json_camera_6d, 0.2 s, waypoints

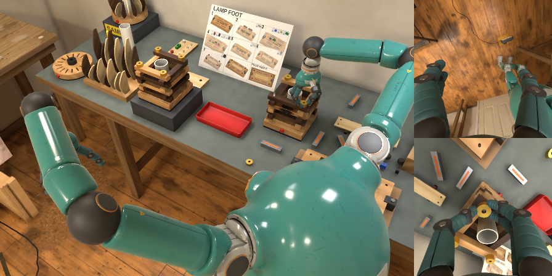R 362 -133 1379, 6 69 72, -99 14 -5, 15, tips 0 -17 145, 12 15 146, -12 16 146. L -351 95 975, 6 68 73, 84 -42 33, 126, tips 0 75 145, 12 -74 147, -12 -74 147. Base. Camera 1112, -5 -69 -73
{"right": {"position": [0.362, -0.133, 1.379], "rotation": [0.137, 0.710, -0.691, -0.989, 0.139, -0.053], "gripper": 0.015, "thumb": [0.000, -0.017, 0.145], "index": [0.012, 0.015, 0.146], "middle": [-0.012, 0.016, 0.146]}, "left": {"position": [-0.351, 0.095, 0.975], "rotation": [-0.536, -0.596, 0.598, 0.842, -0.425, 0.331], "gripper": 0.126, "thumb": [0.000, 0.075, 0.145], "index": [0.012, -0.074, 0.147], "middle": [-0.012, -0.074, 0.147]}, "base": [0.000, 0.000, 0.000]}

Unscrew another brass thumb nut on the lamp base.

{"right": {"position": [0.361, -0.136, 1.381], "rotation": [0.600, 0.556, -0.575, -0.798, 0.464, -0.384], "gripper": 0.000, "thumb": [0.000, 0.002, 0.137], "index": [0.012, 0.001, 0.141], "middle": [-0.012, 0.002, 0.141]}, "left": {"position": [-0.351, 0.095, 0.975], "rotation": [-0.536, -0.596, 0.598, 0.842, -0.425, 0.332], "gripper": 0.126, "thumb": [0.000, 0.075, 0.145], "index": [0.012, -0.074, 0.147], "middle": [-0.012, -0.074, 0.147]}, "base": [0.000, 0.000, 0.000]}
